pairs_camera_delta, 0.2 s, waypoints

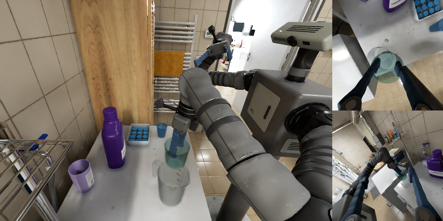R 192 -213 635, -42 61 -67, -83 5 56, 124. L 37 134 549, -17 81 56, 49 -43 76, 46. Camera 627, 5 -86 -50

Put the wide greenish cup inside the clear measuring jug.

R: position x=+0 y=+0 z=+0 | L: position x=-6 y=+18 z=-27 rotation rx=-0.4 ry=-1.8 rz=-1.1 grip=+5
